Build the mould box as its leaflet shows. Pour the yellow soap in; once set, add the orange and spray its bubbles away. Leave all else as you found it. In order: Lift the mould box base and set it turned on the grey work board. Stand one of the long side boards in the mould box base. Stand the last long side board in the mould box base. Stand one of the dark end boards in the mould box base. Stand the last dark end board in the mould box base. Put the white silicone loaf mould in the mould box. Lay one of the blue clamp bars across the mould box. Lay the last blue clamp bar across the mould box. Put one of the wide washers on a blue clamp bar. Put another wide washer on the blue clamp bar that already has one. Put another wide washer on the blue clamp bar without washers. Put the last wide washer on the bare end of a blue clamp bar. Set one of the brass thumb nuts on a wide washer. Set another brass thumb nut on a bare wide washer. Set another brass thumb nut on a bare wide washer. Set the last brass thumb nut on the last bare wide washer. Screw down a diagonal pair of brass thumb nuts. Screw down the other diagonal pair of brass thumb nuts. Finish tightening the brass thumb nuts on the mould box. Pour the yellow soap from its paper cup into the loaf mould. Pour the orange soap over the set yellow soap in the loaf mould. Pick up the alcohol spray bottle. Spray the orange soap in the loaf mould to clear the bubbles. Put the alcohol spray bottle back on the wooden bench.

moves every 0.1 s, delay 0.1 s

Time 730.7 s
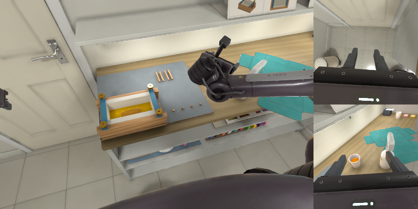C554 R569599379563534570575500433096e607555304 L374603322465587534592526528039e372535230 E484554

hold
hold
hold
hold
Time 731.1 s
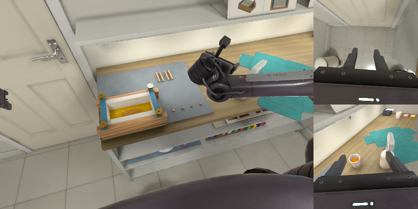C554 R569599379563534570575500433096e607555304 L374603322465587534592526528039e372535230 E484554

hold
hold
hold
hold
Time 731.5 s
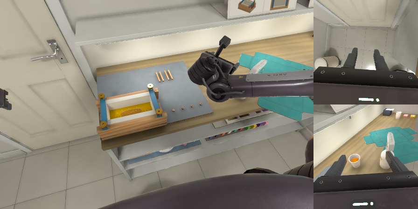C554 R569599379563534570575500433096e607555304 L374603322465587534592526528039e372535230 E484554

hold
hold
hold
hold
